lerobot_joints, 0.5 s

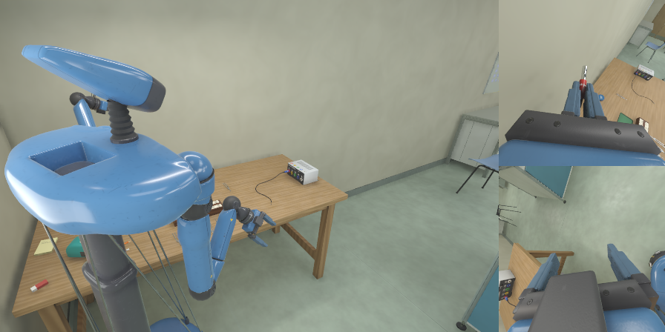R joints -10 -7 142 -40 -106 81, 416 -294 979, 43 -55 -72, -89 -11 -45, 94. L joints 71 73 69 60 -98 144, 466 772 1372, 91 2 -42, 2 -100 0, 12. Torso joints 641. Base. Camera -394 -736 1763, 75 50 -44, 56 -83 0
{"right_j1.pos": -10.2, "right_j2.pos": -6.6, "right_j3.pos": 141.5, "right_j4.pos": -39.9, "right_j5.pos": -106.1, "right_j6.pos": 80.5, "right_grip.pos": 100, "left_j1.pos": 71.4, "left_j2.pos": 73.4, "left_j3.pos": 69.0, "left_j4.pos": 59.8, "left_j5.pos": -98.4, "left_j6.pos": 144.2, "left_grip.pos": 13, "t1.pos": 641.5, "forward.pos": 0.0, "left.pos": 0.0, "turn_left.pos": 0.0}

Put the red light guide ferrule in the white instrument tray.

{"right_j1.pos": -9.8, "right_j2.pos": -6.4, "right_j3.pos": 141.1, "right_j4.pos": -39.6, "right_j5.pos": -106.0, "right_j6.pos": 80.4, "right_grip.pos": 100, "left_j1.pos": 71.0, "left_j2.pos": 73.4, "left_j3.pos": 69.1, "left_j4.pos": 59.5, "left_j5.pos": -98.3, "left_j6.pos": 144.3, "left_grip.pos": 0, "t1.pos": 641.5, "forward.pos": -55.1, "left.pos": 19.1, "turn_left.pos": 4.0}
